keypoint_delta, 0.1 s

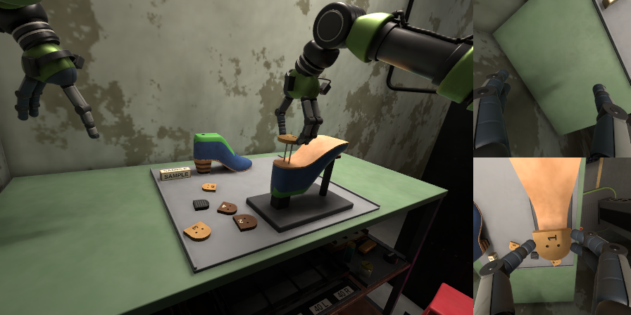R 147 112 532, 0 100 0, 50 0 -87, 53, tips 0 -35 145, 12 36 146, -12 36 146. L -365 114 469, -15 97 20, 98 18 -13, 126, tips 0 75 145, 12 -74 147, -12 -74 147. Base. Camera 342, 3 33 94, 100 -9 0

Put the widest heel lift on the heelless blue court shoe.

R501505500507499487492499513t500507499i500492499m500493499 L500500500 B500500500
